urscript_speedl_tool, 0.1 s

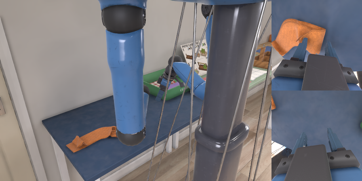R 116 532 1089, -36 93 10, 28 0 96, 60. L -76 618 918, -39 92 8, 90 40 -18, 52. Base. Camera 1477, -2 41 91, 100 4 0

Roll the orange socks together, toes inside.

speedl(in_tool([0.000, 0.000, 0.000, 0.00, 0.00, 0.00]), a=5) # right
rq_move(93) # right
speedl(in_tool([0.000, -0.006, 0.047, 0.00, 0.00, 0.00]), a=5) # left
rq_move(221) # left
set_base([0.000, 0.000, 0.00])
